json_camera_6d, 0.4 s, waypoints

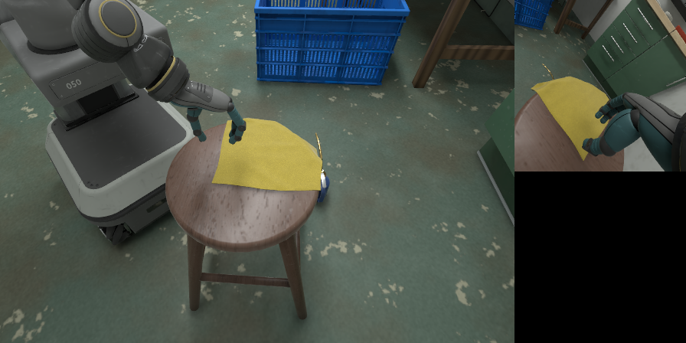R -69 -63 490, 2 64 77, 100 -5 2, 39, tips 12 14 104, 17 65 106, 3 65 105. Camera 879, -3 -60 -80
{"arm": {"position": [-0.069, -0.063, 0.490], "rotation": [-0.046, -0.766, 0.641, 0.999, -0.045, 0.018], "gripper": 0.039, "thumb": [0.012, 0.014, 0.104], "index": [0.017, 0.065, 0.106], "middle": [0.003, 0.065, 0.105]}}

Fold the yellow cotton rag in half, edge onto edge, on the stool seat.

{"arm": {"position": [-0.079, -0.035, 0.473], "rotation": [-0.325, -0.752, 0.573, 0.943, -0.212, 0.257], "gripper": 0.039, "thumb": [0.013, 0.013, 0.104], "index": [0.018, 0.065, 0.106], "middle": [0.003, 0.065, 0.105]}}
